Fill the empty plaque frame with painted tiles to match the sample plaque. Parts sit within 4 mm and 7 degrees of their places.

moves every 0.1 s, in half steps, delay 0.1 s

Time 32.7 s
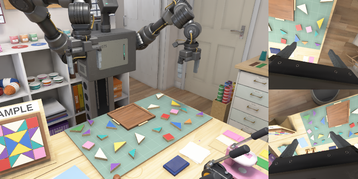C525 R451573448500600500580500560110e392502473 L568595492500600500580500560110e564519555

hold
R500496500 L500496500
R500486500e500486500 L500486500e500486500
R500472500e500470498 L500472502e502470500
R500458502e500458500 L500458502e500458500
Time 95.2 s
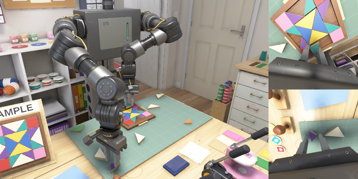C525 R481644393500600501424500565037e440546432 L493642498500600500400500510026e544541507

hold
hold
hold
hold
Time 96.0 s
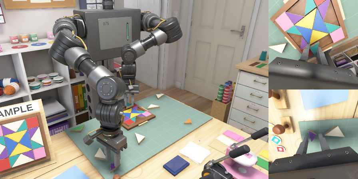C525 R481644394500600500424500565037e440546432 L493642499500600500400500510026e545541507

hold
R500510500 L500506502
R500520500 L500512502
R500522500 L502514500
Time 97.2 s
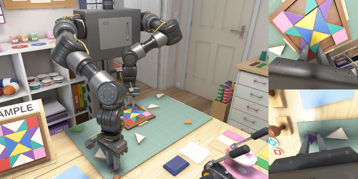C525 R481649394500600500424500565026e441549433 L494646498500600499400500510030e545544507

R501458504500498500500 L503478504500500500519
R500456526500484500500 L512480514500504500500
R501468557502464500500 L525488526500508500500
R502482589502442502500 L541496540500514500500
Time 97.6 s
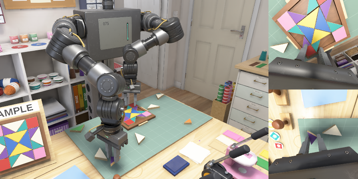C525 R481641398500600499419501558026e438544431 L496642500500600499401500512047e547541507

R502494613500426502500 L555500552502518500500
R503498627500418500500 L562500557502520500500
R503500627502418500500 L560500557500522500500
R501500628502416500500e511476504 L560500557500522500500e555492527
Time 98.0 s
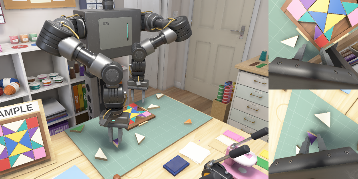C525 R482640422500600499400500506026e431537430 L508642511500600500403500525049e557540512

R503500627502418502500e521494505 L560500557500520500500
R503500627502418502500e527508506 L560500557500520500500
R503502627502418500500 L560500557500520500500
R502500623500420500500 L558500555502520500500
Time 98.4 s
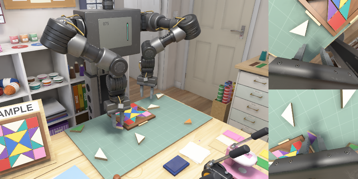C525 R482640446500600500412500453026e435535431 L519642522500600499408500539049e570539519

R504500625500418500500 L558500555502520500500
R505500627500418502500 L560500557500520500500
R502502623502420502500 L558502555500520500500
R502510597502436500500e579512540 L548510545500516498500e544510545
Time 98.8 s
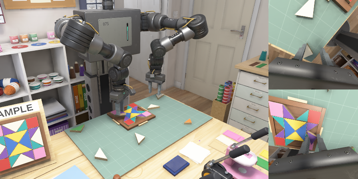C525 R482640477500600499462499407026e450536436 L533642536499600499416500554049e584540530

R501516571500454500500e562514532 L534514533500512498500
R498514537500476500500 L517510515
hold
R500502500502500500500
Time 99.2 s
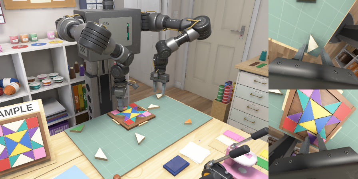C525 R483642490500600499490499400026e463539443 L540644542500600499420501560049e592543538

L498500500
hold
R500498500
hold
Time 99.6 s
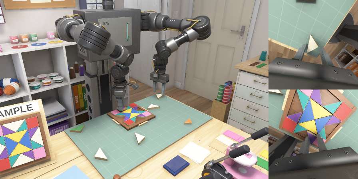C525 R483642490500600500490500400026e463539442 L539644542500600499420501560049e592543538

hold
R498500498 L498500498
hold
hold
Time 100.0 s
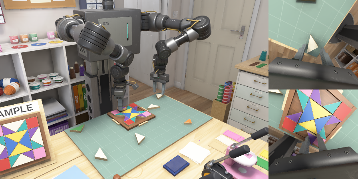C525 R482642490500600500490500400026e463539442 L539644542500600499420501560049e592543538

hold
R498506500 L500510498
R496512501 L498522498e505534507
R498514498 L498522498e510538511
R500512498 L500514500e508528511
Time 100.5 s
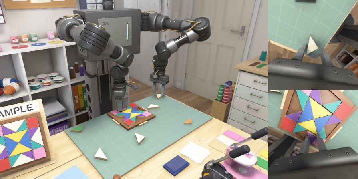C525 R482643490500600500490500400026e463540442 L539645541500600500420501560049e592546538

R500508498 L500508500500500500500e505516507
R500504498498500500510 L500504500500500500484
R500502498500500500504
R500500498500500500500 L500500500
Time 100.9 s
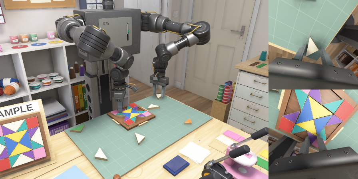C525 R482645489500600500490500400026e463542442 L539648541500600500420500560049e593551540

hold
R500500500
L500500500500500500494
R500498500 L500496500
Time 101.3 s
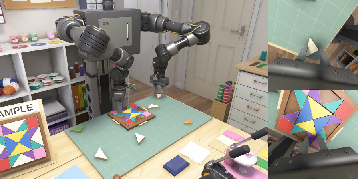C525 R482646489500600500490500400030e462542442 L539648541500600500420500560038e593551540

R500488500 L500478500
R501478496500502500519 L497460496500498500500
R512480474500518500500 L484458478500482500500
R526490447500536500500 L468468453502462500500
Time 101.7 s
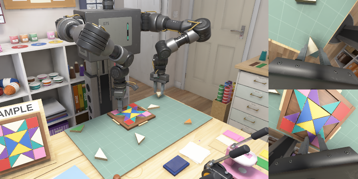C525 R482642488500600500488500401030e462540442 L539643540500600499418500558038e593546539

R540496412500558500500 L449484421502440500500
R552500386500576500500 L435496399500422500500
R559500375500582500500e465494483 L427500390500412500500e424490431
R561500377500584498500e482500491 L427498390498410500500e419494440
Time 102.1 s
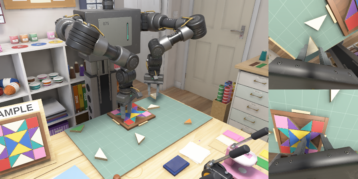C525 R492642468499600500444500417049e454538437 L527640522500600500401500512038e581540527

R561498379498582498500 L430498394498412500500e423502448
R558500381498582500500 L432500396498414500500e424508454
R545508403500566500500 L443508414498432500500
R533514432500546498500 L460516440498452500500
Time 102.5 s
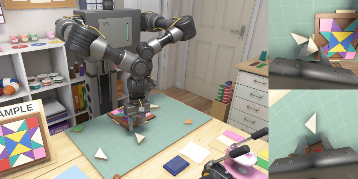C525 R505642442499600500407500464049e453539437 L512640500500600500413500450038e564540515

R519512467498524498500 L481514471498474500500
R509504492 L495504493498492500500
R502500502498500500500
R500500502 L500500502
